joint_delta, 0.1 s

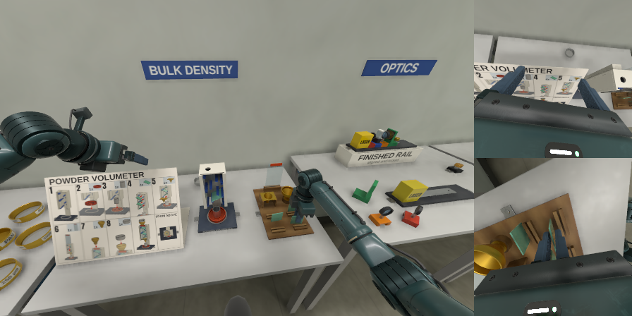R joints 39 22 -30 72 35 -100 -71, 534 -247 46, 0 -1 -100, -100 -1 0, 11. L joints 52 70 -34 121 60 -80 -141, 507 336 344, 70 0 -72, -2 -100 -1, 106. Torso joints 377. Base. Camera 118 0 606, 84 0 -54, 0 -100 0

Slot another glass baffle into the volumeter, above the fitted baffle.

R500500500501500500500490 B500500500
